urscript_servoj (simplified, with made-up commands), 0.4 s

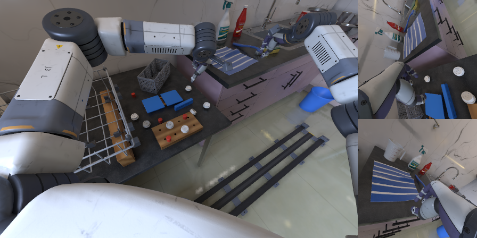R joints 88 21 -64 42 67 -50 3, 845 -197 235, 30 8 -95, 92 25 31, 5, tips 16 32 125, 16 61 125, 6 43 74, -10 40 66, -22 39 60. L joints 107 24 -103 92 64 -75 49, 641 87 180, 9 35 -93, -96 29 1, 33, tips 15 -14 124, 15 -81 125, 6 -43 74, -9 -40 66, -21 -39 59. Torso joints 569. Base. Camera 122 21 513, 59 17 -79, 28 -96 0
right: servoj([1.5427, 0.3690, -1.1152, 0.7339, 1.1705, -0.8810, 0.0511])
right: rq_move(243)
right: set_thumb([0.016, 0.032, 0.125])
right: set_index([0.016, 0.061, 0.125])
right: set_middle([0.006, 0.043, 0.074])
right: set_ring([-0.010, 0.040, 0.066])
right: set_little([-0.022, 0.039, 0.060])
left: servoj([1.8629, 0.4176, -1.7903, 1.5994, 1.1224, -1.3117, 0.8505])
left: rq_move(167)
left: set_thumb([0.015, -0.014, 0.124])
left: set_index([0.015, -0.081, 0.125])
left: set_middle([0.006, -0.043, 0.074])
left: set_ring([-0.009, -0.040, 0.066])
left: set_little([-0.021, -0.039, 0.059])
set_torso([0.569])
set_base([0.000, 0.000, 0.0000])

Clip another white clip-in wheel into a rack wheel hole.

right: servoj([1.5419, 0.3698, -1.1151, 0.7357, 1.1703, -0.8803, 0.0520])
right: rq_move(242)
right: set_thumb([0.015, 0.032, 0.125])
left: servoj([1.8203, 0.2120, -1.9132, 1.6027, 0.9260, -1.3355, 0.8959])
left: rq_move(166)
left: set_thumb([0.015, -0.013, 0.124])
left: set_middle([0.006, -0.043, 0.073])
left: set_little([-0.021, -0.039, 0.060])
set_base([0.000, 0.000, 0.0001])
